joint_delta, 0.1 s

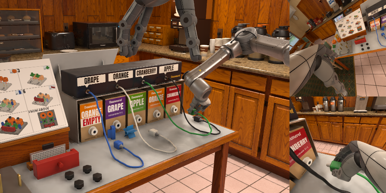R joints 80 69 -102 102 -125 93 7, 578 -467 77, 51 -27 -82, -47 -88 0, 23, tips 15 30 134, 26 69 135, 9 70 136, -11 47 60. L joints 7 98 44 117 102 -100 35, 432 491 508, 0 0 -100, -100 0 0, 104, tips 9 10 133, 25 -112 135, 7 -113 135, -11 -113 131. Torso joints 704. Base. Camera 260 997 580, 36 -89 -28, -93 -38 2

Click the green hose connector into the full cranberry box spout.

R483481501449491474481485t505541482i497480492m497477489r500500500 L500499502501500498500500 B500500500
